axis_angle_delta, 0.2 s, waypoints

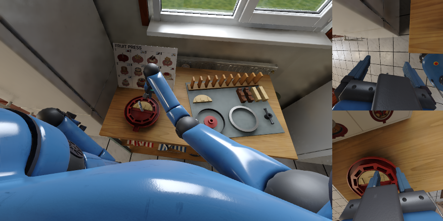R 544 136 108, 1 1 -100, -8 -100 -1, 46. L 286 511 167, 23 33 -92, -21 -90 -38, 94. Base. Camera 95 8 785, 47 6 -88, 12 -99 0

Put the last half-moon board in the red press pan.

right position: 1.6 -4.8 0.0; rotation: -0.96 0.27 -0.13 0.2
left position: 0.0 0.0 0.0
base: 0.0 0.0 0.0
